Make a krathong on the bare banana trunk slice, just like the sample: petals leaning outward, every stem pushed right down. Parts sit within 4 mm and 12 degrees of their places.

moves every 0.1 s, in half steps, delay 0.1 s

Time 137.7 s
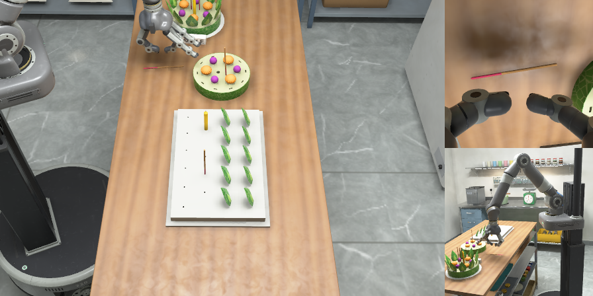C553 R454803587507599490597491477015t500480657i530623659m500519660r470622659e402655561

R517500501497570503500
R517500501499570502500
R517500501499570502500
R516504498498570504500
R516506498498570504500
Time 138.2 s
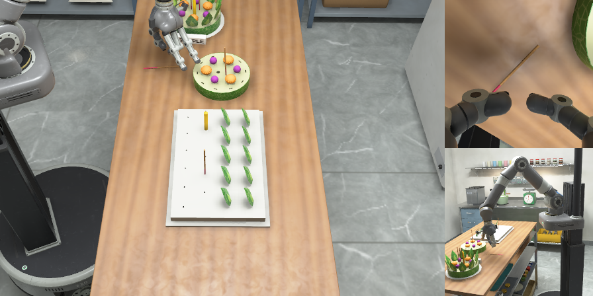C553 R459803588496599487561492421015t500480657i530623659m500519660r470622659e405660566

R516510498501566503500
R513512499501560503500e522518501
R510512498501542503500
R507512499502522501500
R503508499500508500500
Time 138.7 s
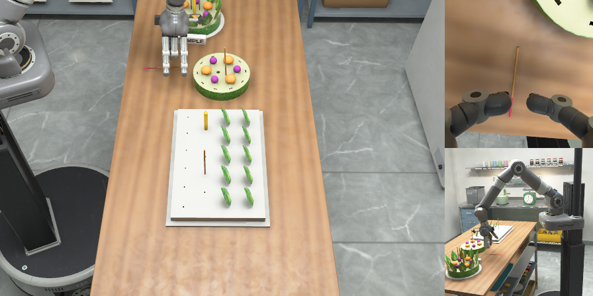C553 R462806587487599491512493401015t500480657i530623659m500519660r470622659e409665568

hold
hold
hold
R497508501
R499518502
R500532500
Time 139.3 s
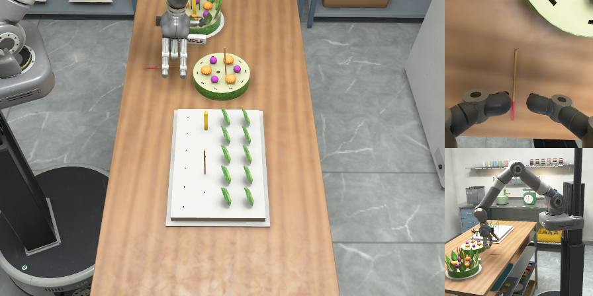C553 R462807587487599492511493401015t500480657i530623659m500519660r470622659e410666569

R501540498
R500544500
R502542501
R502532501
R501522498
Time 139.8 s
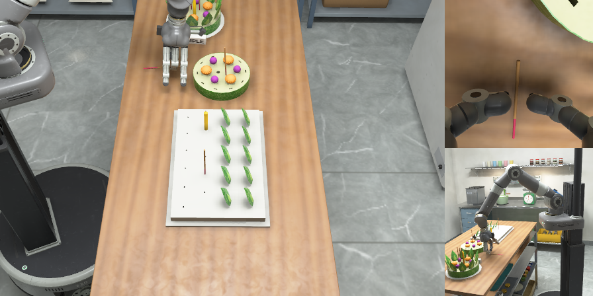C553 R462818588487599491511493401015t500480657i530623659m500519660r470622659e415673571

R499514497
R498510499
R500506500
hold
Rt500499501
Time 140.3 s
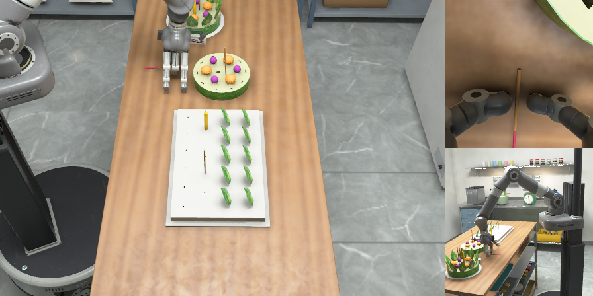C553 R462821588487599492511493401015t500480657i530623659m500519660r470622659e416674572

Rt500503501i500502498m500496500r500502498
Rt500504501m500495500
R500502500500502500500m500495500
Rt500504501m500495500r500503497
Rm500495500
Rt500503501m500495500
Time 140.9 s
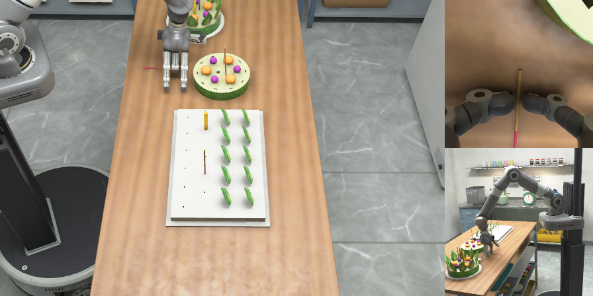C553 R462821588487599492510493401004t500485657i530622659m500512660r470621660e416674572

Rt500504500m500495499
Rt500504500m500496500
R499500497t500504500m500498500
R499496497t500499500m500499499
R501490498t500501498i500501499m500496497r500502498
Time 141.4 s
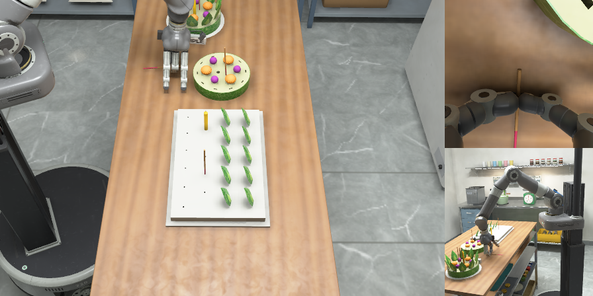C553 R462821588487599492510493401000t500488658i530622659m500509661r470621660e415674571

R500486500t500503498i500496503m500492496r500497503
R500484500t500504498i500492506r500493505
R500480500i500492506m500494497r500492506
R500478500i500495504r500492506
R500476500i500499501r500492505
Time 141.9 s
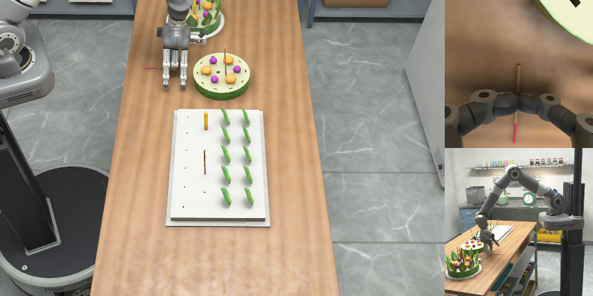C553 R462817587487599492510493401000t500488657i530609669m500507660r470613666e413671570

R500478500i500500499r500492505
R500480500i500499500r500495503
R500484500t500501500i500501499m500497499r500496502
R500492500i500507495m500498499r500499500
R500498500t500501499i500510493r500502499
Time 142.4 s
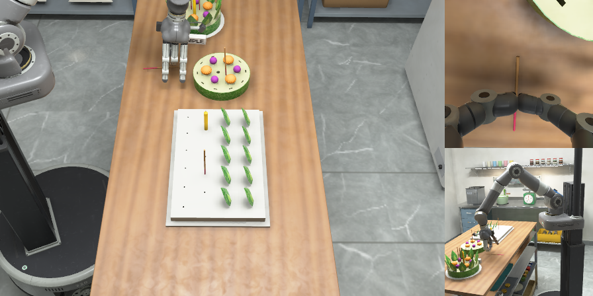C553 R462811587487599492510493401000t500488658i530604673m500507660r470604672e411668570

Ri500510493r500504497
Rt500501499i500509494r500504497
Ri500505496m500498498r500503498
R498506499502500496500t500498500i500505496m500502499r500506496
R494512499501498494500t500494500i500508494m500508500r500512492
